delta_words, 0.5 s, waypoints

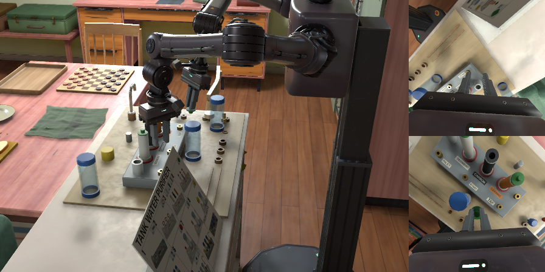R -51 730 1541, -21 97 -13, -60 -2 80, 12. L -131 700 1237, -1 100 1, -80 0 -60, 26. Base. Camera 922, 0 49 87, 100 0 0

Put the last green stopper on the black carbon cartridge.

R left 130 up 10 near 40 tipright 2 close 3 L right 16 up 4 near 40 tipnear 1 B500500500
